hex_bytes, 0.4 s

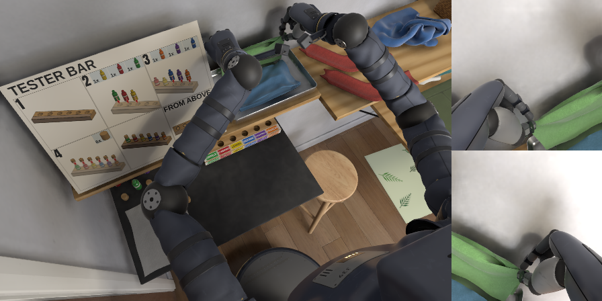R 163 599 653, -29 91 30, -40 -40 82, 0, tips 16 38 124, 17 53 125, 7 45 63, -10 43 56, -22 42 51. L 1 599 573, -4 91 42, 41 40 -82, 0, tips 15 -38 124, 17 -52 124, 7 -45 63, -10 -43 56, -22 -42 51. Base. Camera 1085, 0 90 43, 100 0 0

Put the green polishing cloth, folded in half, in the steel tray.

7F76FA83A83F7FA807FFF8008008008008008008008008008008008008008008007F39098357BF8067F1FFF800800800800800800800800800800800800800800800800800800
